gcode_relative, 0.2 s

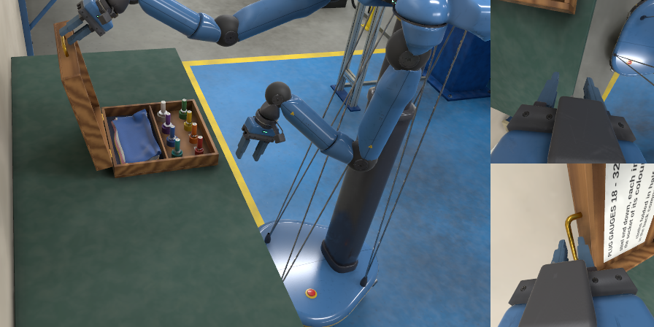R 885 -243 415, 82 -4 -58, -58 3 -82, 23. L 410 51 130, 30 -1 -96, -95 4 -30, 50. Base. Camera 974 1208 1162, -33 -69 -64, -93 35 11

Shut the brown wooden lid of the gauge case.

T1 G91 G1 X12.5 Y0.0 Z-8.4
